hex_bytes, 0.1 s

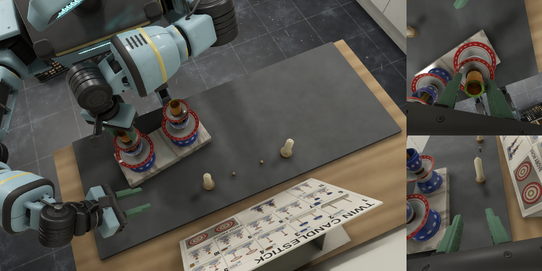R -224 785 204, 65 65 40, 53 0 -85, 39. L -260 704 355, 1 100 0, -97 1 24, 41. Base. Camera 916, -7 90 44, 100 8 0

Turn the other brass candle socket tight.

800800800800800800A618008008007FB80852B9FF800800800
